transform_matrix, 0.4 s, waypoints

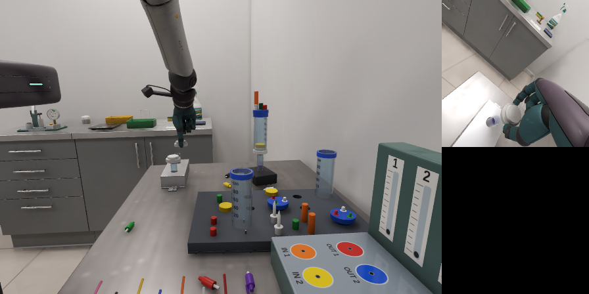R 298 470 109, 0 0 -100, -34 94 0, 24, tips 15 20 124, 15 73 125, 6 45 62, -10 42 56, -22 42 51. Base. Camera 594 -337 290, -19 95 -23, 98 19 -3
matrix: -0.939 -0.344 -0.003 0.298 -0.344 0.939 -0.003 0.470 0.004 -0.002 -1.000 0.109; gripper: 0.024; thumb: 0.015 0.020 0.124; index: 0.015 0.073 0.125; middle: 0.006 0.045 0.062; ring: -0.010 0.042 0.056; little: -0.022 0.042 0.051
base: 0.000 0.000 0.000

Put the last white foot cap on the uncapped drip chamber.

matrix: -0.939 -0.344 -0.003 0.295 -0.344 0.939 -0.002 0.465 0.003 -0.001 -1.000 0.107; gripper: 0.009; thumb: 0.017 0.036 0.121; index: 0.017 0.058 0.122; middle: 0.006 0.044 0.063; ring: -0.011 0.042 0.056; little: -0.021 0.042 0.051
